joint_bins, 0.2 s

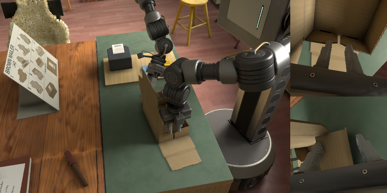R joints 86 24 -113 110 -32 -43 -5, 556 -51 843, 60 37 -71, -11 -84 -53, 68. L joints 93 21 -113 83 -69 6 56, 557 199 827, 0 0 -100, -99 11 0, 27. Torso joints 686. Base. Camera 926 797 1670, -28 -67 -69, -90 42 -4

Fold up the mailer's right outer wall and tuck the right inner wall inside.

129 114 129 121 115 123 141 146 128 128 128 128 128 128 128 69 127 128 128 128
